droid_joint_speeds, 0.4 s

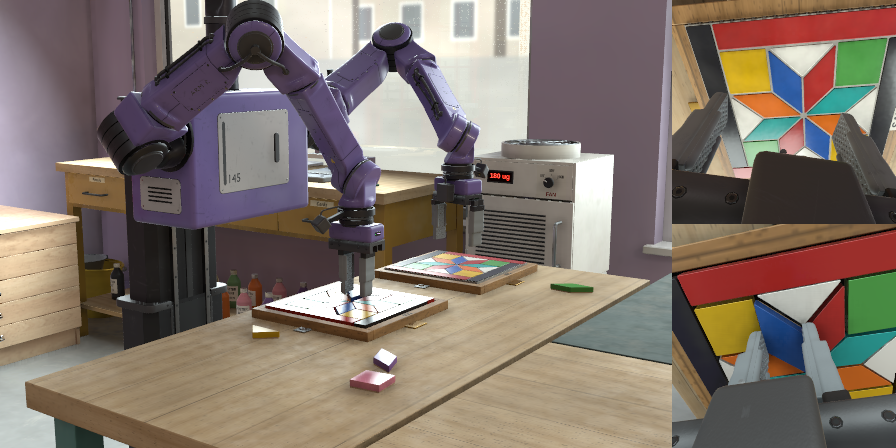R joints 132 -10 48 112 -38 -44 7, 334 47 36, 0 0 -100, 100 -1 0, 32. L joints 169 53 -6 129 -51 -64 -55, 377 345 92, 0 0 -100, -96 27 0, 94. Torso joints 766. Base. Camera 1298 -1292 445, -59 79 -17, 80 60 -1

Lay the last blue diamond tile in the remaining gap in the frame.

[0.00, 0.00, 0.00, 0.00, 0.00, 0.00, 0.00, 0.50, 0.00, 0.00, 0.00, 0.00, 0.00, 0.00, 0.00, 0.00, 0.000, 0.000, 0.000, 0.000]
